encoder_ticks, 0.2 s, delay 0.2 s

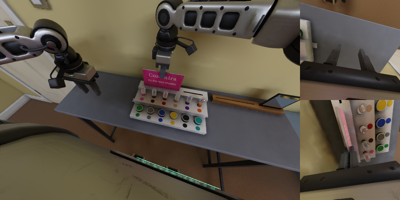R joints 100 -3 -101 71 103 -84 -23, 452 75 146, 0 -1 -100, -100 -7 0, 3. L joints 101 91 -102 134 -91 89 -132, 290 336 121, 0 0 -100, -7 100 0, 48. Torso joints 421. Base. Head 18 55. Camera 108 22 443, 54 18 -82, 31 -95 0
3189,2018,904,2851,3223,1096,1789,3,3200,3078,882,3574,1013,3064,544,48,421,0,0,2048,2252,2675

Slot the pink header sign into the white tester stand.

3183,2022,908,2855,3216,1095,1790,0,3200,3078,881,3574,1012,3063,544,48,422,0,0,2048,2250,2673
